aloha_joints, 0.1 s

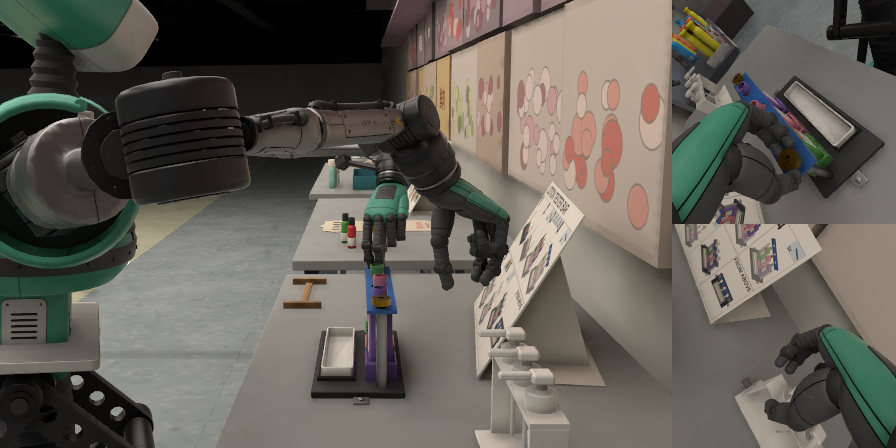R joints 127 70 -117 112 81 -57 34, 519 -261 1065, 0 0 -100, 98 21 0, 38, tips 15 20 125, 24 74 125, 7 74 126, -10 40 66, -22 40 59. L joints 93 26 -88 51 125 -95 -98, 552 131 1002, 0 -2 -100, 56 83 -1, 23, tips 15 -27 124, 24 -67 125, 5 -63 124, -10 -43 56, -22 -42 51. Torso joints 284. Base. Camera 83 -1092 1297, 30 94 -17, 95 -31 -1
[1.623, 0.453, -1.532, 0.882, 2.188, -1.659, -1.707, 0.24, 0.015, -0.027, 0.124, 0.024, -0.067, 0.125, 0.005, -0.063, 0.124, -0.010, -0.043, 0.056, -0.022, -0.042, 0.051, 2.210, 1.214, -2.038, 1.957, 1.421, -0.997, 0.592, 0.40, 0.015, 0.020, 0.125, 0.024, 0.074, 0.125, 0.007, 0.074, 0.126, -0.010, 0.040, 0.066, -0.022, 0.040, 0.059, 0.284, 0.000, 0.000, 0.000]

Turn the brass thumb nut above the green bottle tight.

[1.627, 0.461, -1.536, 0.905, 2.181, -1.652, -1.695, 0.32, 0.015, -0.025, 0.124, 0.024, -0.068, 0.125, 0.006, -0.072, 0.125, -0.010, -0.043, 0.056, -0.021, -0.042, 0.051, 2.212, 1.219, -2.038, 1.961, 1.420, -0.998, 0.593, 0.40, 0.015, 0.021, 0.125, 0.024, 0.074, 0.125, 0.006, 0.074, 0.125, -0.010, 0.040, 0.066, -0.022, 0.040, 0.059, 0.284, 0.000, 0.000, 0.000]
